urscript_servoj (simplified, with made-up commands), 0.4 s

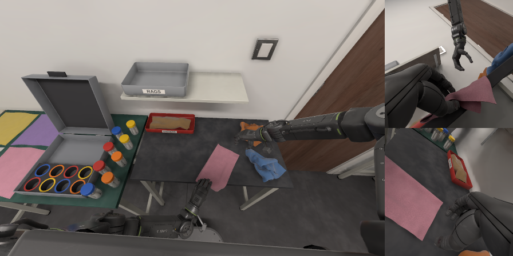R joints 96 40 -148 85 6 14 79, 523 -223 98, 0 0 -100, 51 86 0, 40, tips 13 13 105, 17 66 105, 3 66 105, -11 66 102, -23 68 92. L joints 12 14 -90 65 -107 -67 137, 349 -63 8, 77 -43 -47, -41 23 -88, 13, tips 13 -27 105, 17 -52 106, 3 -53 106, -10 -49 102, -23 -51 92. Torso joints 844. Base. Camera 129 3 708, 63 4 -78, 6 -100 0
right: servoj([1.6689, 0.6915, -2.5806, 1.4760, 0.1087, 0.2503, 1.3816])
right: rq_move(128)
right: set_thumb([0.013, 0.013, 0.105])
right: set_index([0.017, 0.066, 0.105])
right: set_middle([0.003, 0.066, 0.105])
right: set_ring([-0.011, 0.066, 0.102])
right: set_little([-0.023, 0.068, 0.092])
left: servoj([0.2171, 0.2415, -1.5774, 1.1380, -1.8695, -1.1738, 2.3997])
left: rq_move(213)
left: set_thumb([0.013, -0.027, 0.105])
left: set_index([0.017, -0.052, 0.106])
left: set_middle([0.003, -0.053, 0.106])
left: set_ring([-0.010, -0.049, 0.102])
left: set_little([-0.023, -0.051, 0.092])
set_torso([0.844])
set_base([0.000, 0.000, 0.0000])

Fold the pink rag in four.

right: set_middle([0.003, 0.065, 0.105])
right: set_little([-0.023, 0.067, 0.092])
left: servoj([0.2150, 0.2435, -1.5788, 1.1399, -1.8715, -1.1767, 2.3993])
left: rq_move(255)
left: set_thumb([0.013, -0.034, 0.105])
left: set_index([0.017, -0.041, 0.105])
left: set_middle([0.003, -0.043, 0.106])
left: set_ring([-0.010, -0.040, 0.103])
left: set_little([-0.023, -0.042, 0.092])
